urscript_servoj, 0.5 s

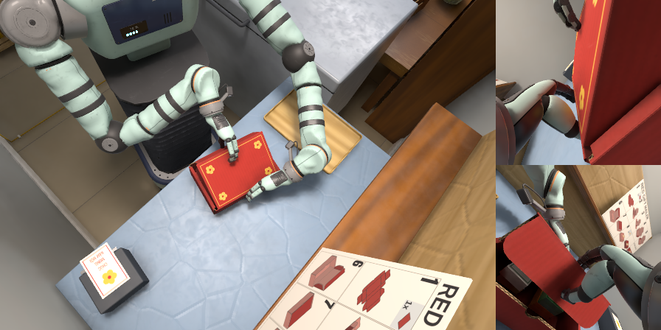R joints 47 6 -60 110 27 -138 113, 441 42 134, 39 -14 -91, 92 0 40, 48, tips 12 9 104, 17 69 105, 4 69 105. L joints 62 33 -54 52 -77 72 73, 571 80 45, 0 -34 -94, 1 94 -34, 68, tips 13 1 104, 16 -79 106, 3 -80 105. Torso joints 229. Base. Camera 722 -143 903, -26 26 -93, 52 85 9
servoj([0.8167, 0.0969, -1.0540, 1.9269, 0.4680, -2.4048, 1.9781]) # right
rq_move(104) # right
set_thumb([0.012, 0.009, 0.104]) # right
set_index([0.017, 0.069, 0.105]) # right
set_middle([0.004, 0.069, 0.105]) # right
servoj([1.0827, 0.5796, -0.9435, 0.9112, -1.3459, 1.2621, 1.2826]) # left
rq_move(41) # left
set_thumb([0.013, 0.001, 0.104]) # left
set_index([0.016, -0.079, 0.106]) # left
set_middle([0.003, -0.080, 0.105]) # left
set_torso([0.229])
set_base([0.000, 0.000, 0.0000])

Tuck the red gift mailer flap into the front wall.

servoj([0.7824, 0.1068, -1.0775, 1.8817, 0.4689, -2.3354, 1.9766]) # right
rq_move(123) # right
set_thumb([0.013, 0.014, 0.105]) # right
set_index([0.017, 0.066, 0.105]) # right
set_middle([0.003, 0.067, 0.105]) # right
servoj([1.0821, 0.5771, -0.9452, 0.9096, -1.3464, 1.2639, 1.2788]) # left
set_thumb([0.013, 0.001, 0.105]) # left
set_index([0.018, -0.079, 0.105]) # left
